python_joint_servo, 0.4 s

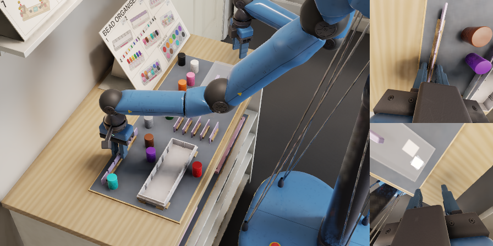R joints 0 -4 112 0 -108 -45, 404 -216 81, 0 0 -100, 70 -71 0, 46. L joints 16 33 53 0 -86 -106, 600 369 41, 0 0 -100, -100 0 0, 22. Torso joints 763. Base. Camera -40 1305 1344, 28 -63 -72, -92 -40 -1
right.servo_j([-0.001, -0.073, 1.956, -0.002, -1.885, -0.781])
right.gripper.move(0.046)
left.servo_j([0.286, 0.575, 0.929, 0.001, -1.506, -1.857])
left.gripper.move(0.022)
torso.move(0.763)
base.move(0.000, 0.000, 0.000)

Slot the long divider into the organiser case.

left.servo_j([0.285, 0.577, 0.906, 0.001, -1.485, -1.856])
left.gripper.move(0.000)
